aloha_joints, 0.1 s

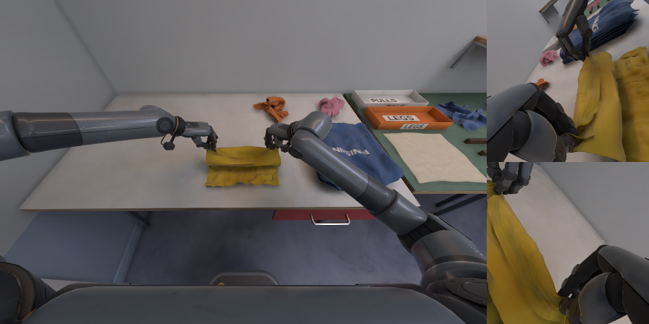R joints 26 45 -34 117 39 -63 22, 580 -111 881, 10 7 -99, 84 53 12, 0, tips 17 46 120, 24 58 125, 6 58 124, -13 52 121. L joints 77 76 -89 113 108 -24 -23, 571 133 888, 8 -16 -98, -47 86 -17, 0, tips 16 -49 120, 24 -56 124, 6 -58 125, -13 -51 121. Torso joints 610. Base. Head 0 52. Camera 126 0 1358, 62 0 -78, 0 -100 0
[1.344, 1.332, -1.562, 1.974, 1.893, -0.410, -0.398, 0.00, 0.016, -0.049, 0.120, 0.024, -0.056, 0.124, 0.006, -0.058, 0.125, -0.013, -0.051, 0.121, 0.448, 0.792, -0.600, 2.050, 0.672, -1.104, 0.384, 0.00, 0.017, 0.046, 0.120, 0.024, 0.058, 0.125, 0.006, 0.058, 0.124, -0.013, 0.052, 0.121, 0.610, 0.000, 0.000, 0.000, 0.002, 0.901]

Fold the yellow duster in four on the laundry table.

[1.326, 1.262, -1.532, 1.857, 1.917, -0.431, -0.416, 0.00, 0.021, -0.072, 0.106, 0.022, -0.035, 0.114, 0.006, -0.046, 0.119, -0.013, -0.051, 0.121, 0.529, 0.762, -0.614, 1.926, 0.736, -1.093, 0.322, 0.00, 0.022, 0.073, 0.105, 0.022, 0.036, 0.115, 0.006, 0.047, 0.119, -0.013, 0.052, 0.121, 0.610, 0.000, 0.000, 0.000, 0.004, 0.900]
